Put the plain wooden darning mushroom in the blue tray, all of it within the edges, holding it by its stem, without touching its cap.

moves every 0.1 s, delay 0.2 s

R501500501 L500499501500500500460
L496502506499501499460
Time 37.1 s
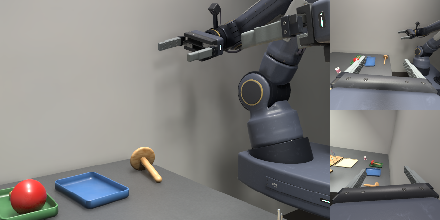C509 R507505508421520442438478576110e597456489 L541499396444519581582501557110e632460393

L491506515497501498460
L484510525496502496500
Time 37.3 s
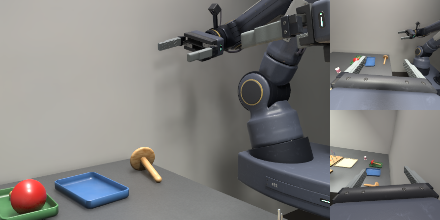C509 R507505508421520442438478576110e597456489 L541499396444519581582501557110e632460393

L479514533494503495460
L475518539492504494460
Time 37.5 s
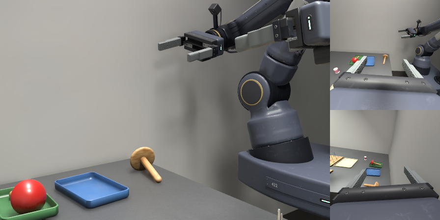C509 R507505507421520442438478576110e597456488 L538501400446522581583501556096e631460394

L475519541491504493461
L477520543490503493500
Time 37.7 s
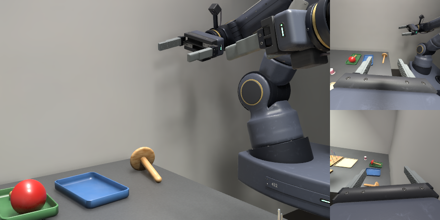C509 R507505508421520442438478576110e597456488 L533504408449528581585500553067e628460394

R500499501 L478521544489502494500
L479521543488502494500
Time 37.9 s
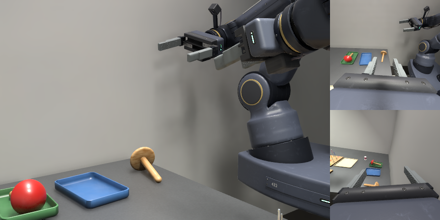C509 R507505508421520442438478576110e597456488 L528509416453536581586499550039e624460395

L479522543488502495500
L480522543487501496500
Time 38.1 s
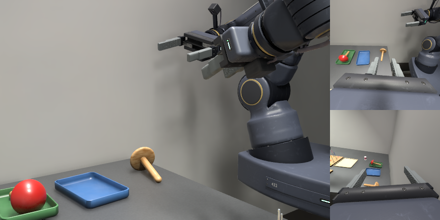C509 R507505508421520442438478576110e597456488 L523514426457545578587499549036e620459397

L481522543487500496500
L481522543486500497500
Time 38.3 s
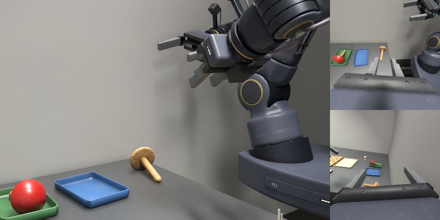C509 R507505508421520442438478576110e597456488 L518519435460553574588500547036e615459400

L482523543486500499500
L482524542486499500500
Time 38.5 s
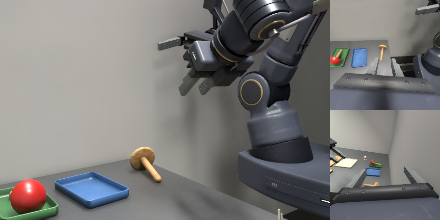C509 R507505508421520442438478576110e597456488 L514524445462562569588502547036e610458404

L483526542486498500500
L483528538485497501500
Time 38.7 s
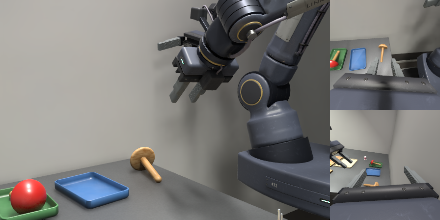C509 R507505508421520442438478576110e597456488 L510529454462569562588507547036e605458409

L484530536485497502500
L485532529485497503500
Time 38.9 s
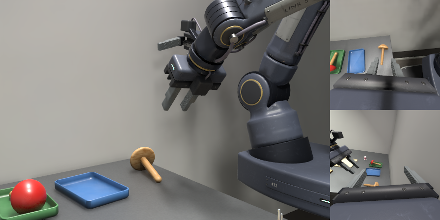C509 R507505508421520442438478576110e597456488 L506535463461575553588512547036e599458416

L487532520486496502500
L490528511489496502500
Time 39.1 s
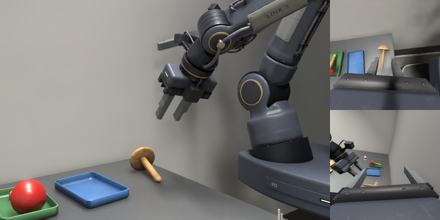C509 R507505508421520442438478576110e597456488 L502542471459580544587519547036e594458425

L493521504492497501500
L497512500495498500500
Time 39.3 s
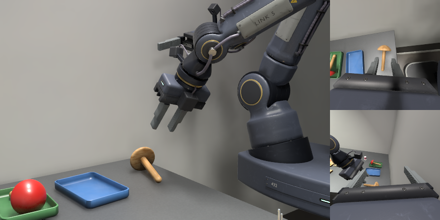C509 R507505508421520442438478576110e597456488 L499549475457583534585524547036e590459434

L500504499497499500500
L501500499
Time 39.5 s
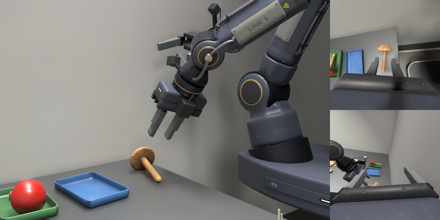C509 R507505508421520442438478576110e597456488 L498553475456585529584527547036e587460440

hold
hold
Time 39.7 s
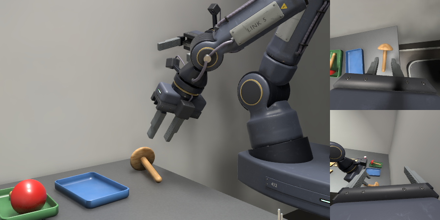C509 R507505508421520442438478576110e597456488 L498554475456585528584528547036e587461442

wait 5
L502499500
hold
hold
L500501500
L497509500
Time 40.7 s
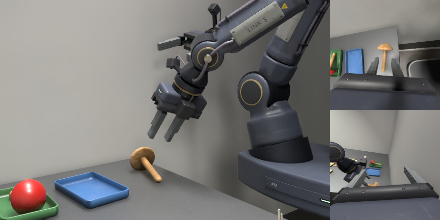C509 R507505508421520442438478576110e597456489 L498554475456585528584528547036e587461442

L494519500
L491527501
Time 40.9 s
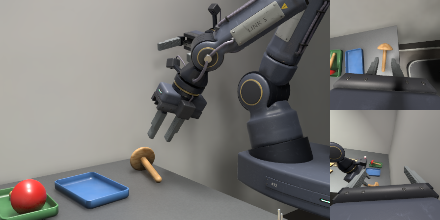C509 R507505508421520442438478576110e597456489 L498554475456585528584528547036e587461442

L489531501501500501500
L490528501
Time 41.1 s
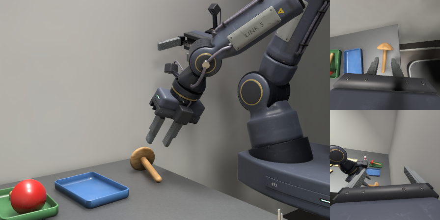C509 R507505508421520442438478576110e597456489 L496558475456585528584528547036e584463442

L492522502
L495514502
